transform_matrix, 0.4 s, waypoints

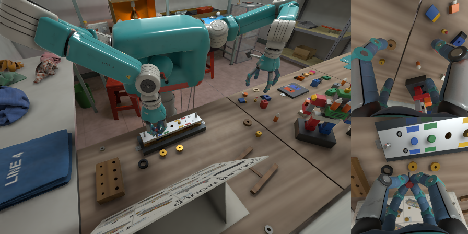R 391 -117 134, -2 -1 -100, 69 73 -2, 8, tips 0 -11 122, 11 0 123, 0 10 123, -11 0 122. L 309 379 185, -1 0 -100, -96 28 1, 94, tips 0 54 123, 54 0 123, 0 -54 123, -54 0 123. Base. Camera 803 -151 576, -71 19 -68, 29 96 -3
right matrix: -0.728 0.686 -0.016 0.391 0.686 0.728 -0.009 -0.117 0.005 -0.018 -1.000 0.134; gripper: 0.008; thumb: 0.000 -0.011 0.122; index: 0.011 0.000 0.123; middle: 0.000 0.010 0.123; ring: -0.011 0.000 0.122
left matrix: -0.280 -0.960 -0.011 0.309 -0.960 0.280 -0.002 0.379 0.005 0.010 -1.000 0.185; gripper: 0.094; thumb: 0.000 0.054 0.123; index: 0.054 0.000 0.123; middle: 0.000 -0.054 0.123; ring: -0.054 0.000 0.123
base: 0.000 0.000 0.000

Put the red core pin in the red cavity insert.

right matrix: -0.733 0.680 -0.014 0.318 0.680 0.734 -0.001 0.012 0.010 -0.010 -1.000 0.125; gripper: 0.000; thumb: 0.000 0.004 0.113; index: -0.011 0.000 0.108; middle: 0.000 -0.013 0.106; ring: 0.010 0.000 0.108
left matrix: -0.280 -0.960 -0.011 0.309 -0.960 0.280 -0.003 0.379 0.006 0.010 -1.000 0.185; ring: -0.053 0.000 0.123
